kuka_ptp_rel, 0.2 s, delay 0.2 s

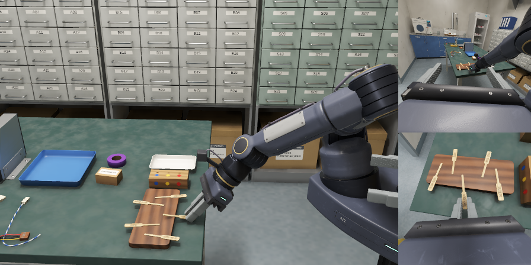R joints 129 -70 101 121 120 26 105, 510 -300 16, 57 -32 -76, -49 -87 0, 11. L joints 4 -1 -5 134 88 59 42, 387 81 270, 48 -87 -7, -88 -48 1, 110. Torso joints 428. Camera 995 359 653, -55 -71 -44, -79 62 -1

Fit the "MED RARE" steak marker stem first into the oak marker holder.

R: PTP_REL {A1 -2.29, A2 4.71, A3 -1.27, A4 0.04, A5 -5.22, A6 -3.33, A7 3.16}
R: GRIP(0.0)
